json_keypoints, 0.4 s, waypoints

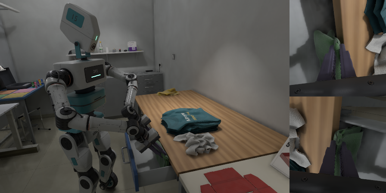R 648 -169 809, 46 42 -78, -69 -39 -61, 10. L 566 -41 809, 57 24 -79, 64 46 61, 10. Base. Camera 846 -916 1381, -34 89 -29, 94 35 -5
{"right": {"points": [592.8, -219.8, 902.6, 658.0, -163.1, 817.9, 637.2, -175.0, 799.4]}, "left": {"points": [497.5, -69.8, 903.1, 575.4, -33.7, 817.9, 555.9, -47.6, 799.5]}, "base": [0.0, 0.0, 0.000]}

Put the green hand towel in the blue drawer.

{"right": {"points": [553.4, -248.2, 857.8, 599.4, -201.3, 756.5, 579.4, -213.2, 745.2]}, "left": {"points": [454.3, -95.3, 857.6, 515.9, -72.6, 756.3, 496.6, -86.1, 744.9]}, "base": [-0.2, 0.1, 0.000]}
